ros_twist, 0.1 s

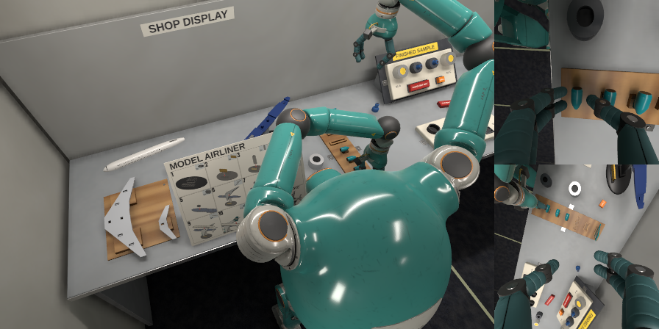R 460 -294 359, -1 0 -100, 90 43 -1, 52, tips 0 -35 146, 12 34 146, -12 34 147. L 233 -238 42, -6 0 -100, 100 0 -6, 28, tips 0 23 146, 12 -22 147, -12 -22 147. Base. Camera -208 341 930, 58 -18 -80, -33 -94 -3

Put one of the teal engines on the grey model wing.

right_twist: {linear: {x: 0.000, y: 0.000, z: 0.000}, angular: {x: 0.00, y: 0.00, z: 0.00}}
right_gripper: {position: 0.052}
right_thumb: {thumb_x: 0.000, thumb_y: 0.000, thumb_z: 0.000}
right_index: {index_x: 0.000, index_y: 0.000, index_z: 0.000}
right_middle: {middle_x: 0.000, middle_y: 0.000, middle_z: 0.000}
left_twist: {linear: {x: 0.000, y: 0.000, z: 0.000}, angular: {x: 0.00, y: 0.00, z: 0.00}}
left_gripper: {position: 0.028}
left_thumb: {thumb_x: 0.000, thumb_y: 0.000, thumb_z: 0.000}
left_index: {index_x: 0.000, index_y: 0.000, index_z: 0.000}
left_middle: {middle_x: 0.000, middle_y: 0.000, middle_z: 0.000}
cmd_vel: {linear: {x: 0.000, y: 0.000}, angular: {z: 0.00}}
